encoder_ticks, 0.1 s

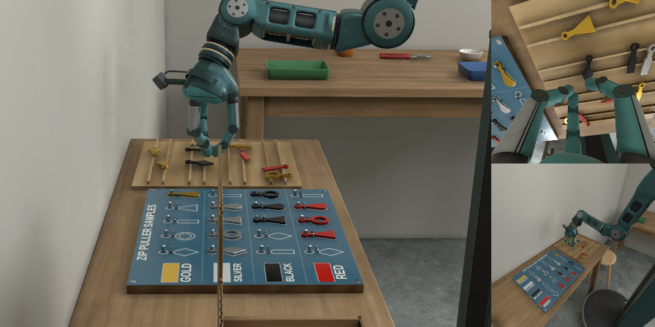R joints 6 7 90 33 -74 124, 468 19 856, 0 1 -100, -67 -74 0, 15, tips 0 -7 152, 27 16 152, -8 5 152. Torso joints 787. Base. Camera 461 1393 1302, -4 -94 -33, -100 4 2
2115,2132,3074,2423,1204,3458,15,0,-7,152,27,16,152,-8,5,152,787,0,0,2048

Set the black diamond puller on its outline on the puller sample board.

2137,2139,3059,2424,1200,3440,13,0,-7,152,27,16,152,-6,4,151,787,0,0,2048
